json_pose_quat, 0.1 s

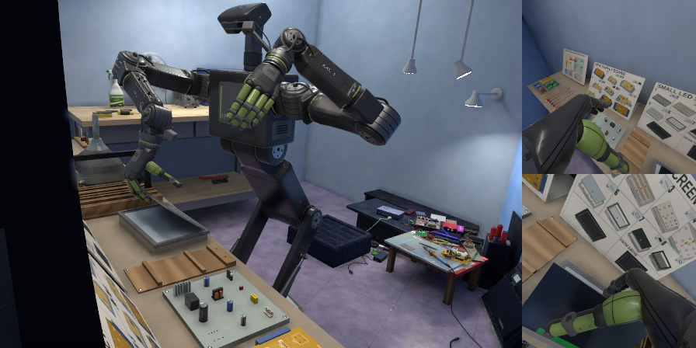R 467 30 120, -32 5 -95, 93 -16 -32, 59, tips 80 -21 100, 25 53 126, 8 53 125, -10 43 56, -22 42 51. L 438 329 388, 35 -42 -84, -76 -65 1, 96, tips 15 12 123, 21 -106 124, 4 -106 125, -13 -107 122, -28 -104 102. Base. Camera 1064 946 513, -73 -62 -29, -66 75 5
{"right": {"position": [0.467, 0.030, 0.120], "rotation": [0.122, -0.754, -0.636, 0.107], "gripper": 0.059, "thumb": [0.080, -0.021, 0.100], "index": [0.025, 0.053, 0.126], "middle": [0.008, 0.053, 0.125], "ring": [-0.010, 0.043, 0.056], "little": [-0.022, 0.042, 0.051]}, "left": {"position": [0.438, 0.329, 0.388], "rotation": [0.122, 0.871, -0.398, 0.260], "gripper": 0.096, "thumb": [0.015, 0.012, 0.123], "index": [0.021, -0.106, 0.124], "middle": [0.004, -0.106, 0.125], "ring": [-0.013, -0.107, 0.122], "little": [-0.028, -0.104, 0.102]}, "base": [0.000, 0.000, 0.000]}

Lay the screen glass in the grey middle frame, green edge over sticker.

{"right": {"position": [0.479, 0.028, 0.097], "rotation": [0.116, -0.755, -0.637, 0.101], "gripper": 0.056, "thumb": [0.088, -0.021, 0.093], "index": [0.024, 0.053, 0.125], "middle": [0.008, 0.052, 0.125], "ring": [-0.011, 0.042, 0.056]}, "left": {"position": [0.438, 0.329, 0.387]}}
